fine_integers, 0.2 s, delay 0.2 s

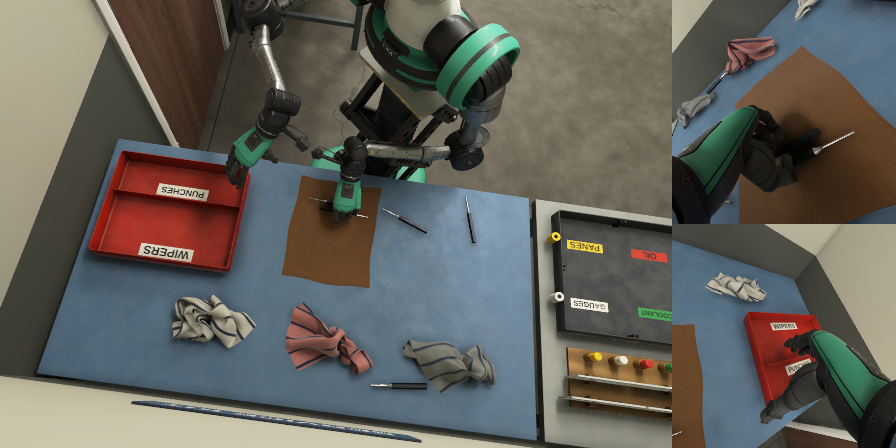R 536 12 1030, 0 0 -100, 100 0 0, 96, tips 15 -12 123, 21 106 124, 4 106 125, -13 107 122, -28 104 102. L 371 168 827, 1 0 -100, -73 -69 0, 12, tips 17 -27 106, 18 -64 108, 6 -44 73, -10 -39 65, -22 -40 58. Base. Camera 769 518 2083, -27 -24 -93, -78 62 7
53636,1197,102980,-22211,-22214,4,9600,1492,-1201,12307,2112,10562,12425,394,10631,12533,-1256,10666,12163,-2816,10434,10224,37058,16794,82705,28847,-12425,127,1216,1705,-2654,10600,1802,-6371,10766,626,-4369,7344,-967,-3945,6514,-2162,-4007,5799,0,0,0

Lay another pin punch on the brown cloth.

53638,1204,102983,-22208,-22215,2,9600,1492,-1200,12307,2112,10562,12425,393,10631,12533,-1256,10666,12164,-2816,10434,10224,37059,16792,83662,28857,-12432,132,1014,1715,-2785,10551,1802,-6171,10666,615,-4379,7364,-955,-4069,6508,-2074,-3963,5877,3,-18,0
